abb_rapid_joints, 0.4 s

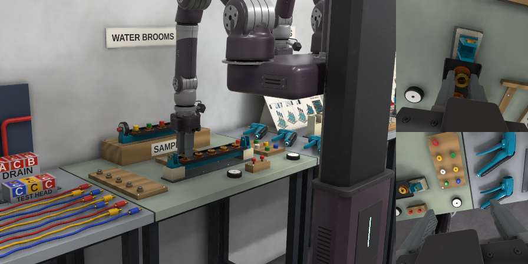R joints 28 32 10 115 0 24 -28, 377 -357 1076, 0 0 -100, 0 -100 0, 94. L joints -13 47 45 84 0 4 103, 384 114 883, 1 0 -100, 100 1 1, 26. Torso joints 881. Base. Camera -739 1107 1298, 71 -66 -23, -68 -73 0
T_ROB_R: MoveAbsJ [28.0,32.1,9.7,114.5,0.0,23.7,-28.0], vmax, fine, tool0;
T_ROB_R: g_MoveTo 94.0;
T_ROB_L: MoveAbsJ [-12.9,46.7,45.1,83.6,0.1,4.1,103.1], vmax, fine, tool0;
T_ROB_L: g_MoveTo 25.5;
Set_torso [881.3];
Set_base [0.0,0.0,0.0];

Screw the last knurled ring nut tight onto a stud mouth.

T_ROB_R: MoveAbsJ [27.9,32.2,9.7,114.5,0.0,23.7,-27.9], vmax, fine, tool0;
T_ROB_L: MoveAbsJ [-12.9,48.2,45.2,82.5,0.3,3.6,102.9], vmax, fine, tool0;
T_ROB_L: g_MoveTo 0.0;
Set_base [0.1,-0.1,0.0];
